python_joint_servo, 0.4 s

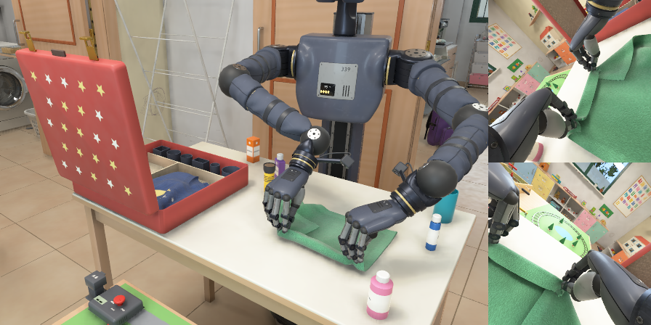R joints 89 5 -110 76 43 -75 104, 659 2 37, 20 -6 -98, 94 -29 21, 0, tips 18 39 124, 21 52 126, 5 51 125, -13 48 122, -28 50 109. L joints 74 32 -78 51 118 -52 -60, 700 166 38, 10 -18 -98, -45 87 -21, 0, tips 14 -39 125, 21 -52 126, 7 -53 126, -13 -47 121, -28 -49 110. Torso joints 584. Base. Camera 1435 230 533, -85 -36 -38, -39 92 0
right.servo_j([1.555, 0.095, -1.928, 1.328, 0.751, -1.306, 1.812])
right.gripper.move(0.000)
right.move_thumb(0.018, 0.039, 0.124)
right.move_index(0.021, 0.052, 0.126)
right.move_middle(0.005, 0.051, 0.125)
right.move_ring(-0.013, 0.048, 0.122)
right.move_little(-0.028, 0.050, 0.109)
left.servo_j([1.283, 0.552, -1.363, 0.899, 2.063, -0.905, -1.047])
left.gripper.move(0.000)
left.move_thumb(0.014, -0.039, 0.125)
left.move_index(0.021, -0.052, 0.126)
left.move_middle(0.007, -0.053, 0.126)
left.move_ring(-0.013, -0.047, 0.121)
left.move_little(-0.028, -0.049, 0.110)
torso.move(0.584)
base.move(0.000, 0.000, 0.000)

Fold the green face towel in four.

right.servo_j([1.550, 0.091, -1.929, 1.318, 0.748, -1.302, 1.811])
right.gripper.move(0.040)
right.move_thumb(0.015, 0.020, 0.124)
right.move_index(0.021, 0.074, 0.125)
right.move_middle(0.004, 0.074, 0.125)
right.move_ring(-0.012, 0.073, 0.122)
right.move_little(-0.028, 0.073, 0.109)
left.move_thumb(0.020, -0.078, 0.102)
left.move_index(0.019, -0.028, 0.114)
left.move_middle(0.005, -0.040, 0.119)
